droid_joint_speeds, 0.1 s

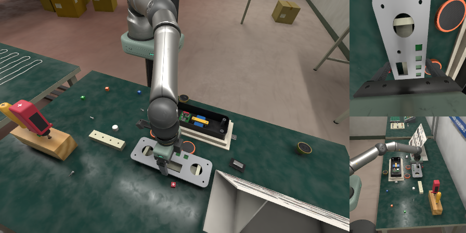R joints -44 77 -33 43 44 65 107, 642 417 32, 0 14 -99, -100 1 0, 97. Torso joints 543. Base. Camera 888 486 550, -63 -18 -76, -34 94 6

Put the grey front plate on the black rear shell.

[-0.14, -0.06, -0.39, 0.06, 0.35, 0.18, -0.10, 0.21, 0.009, 0.000, 0.000, 0.00]
